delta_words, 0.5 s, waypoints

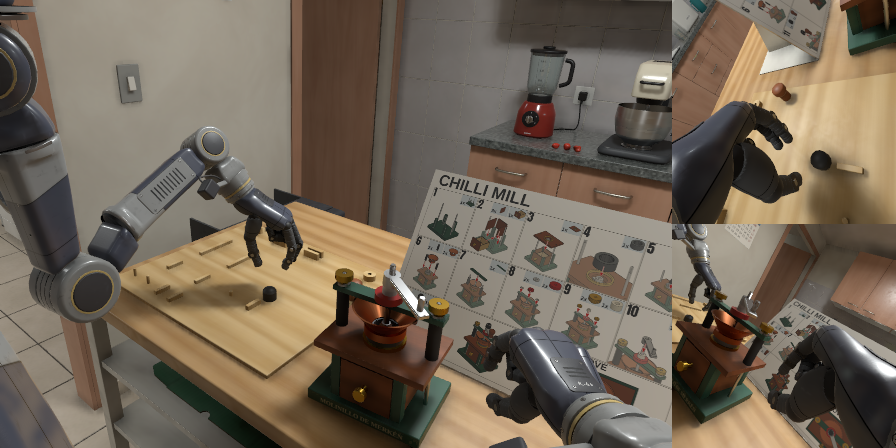R 185 365 420, -18 76 62, 1 -63 77, 12, tips 15 28 125, 15 65 126, 6 44 74, -10 40 66, -22 40 59. L -105 434 812, 1 100 0, -100 1 0, 36, tips 15 -21 125, 23 -72 125, 6 -72 126, -10 -40 66, -21 -39 59. Base. Camera 1392, 1 40 92, 100 -3 0

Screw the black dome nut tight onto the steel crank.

R near 1 close 1t500499500i500500500m500500499r500500501l500500499 L left 3 down 4 away 5 tipaway 0 close 1t500500500i500500500m500500500r500500500l499500500 B500500500
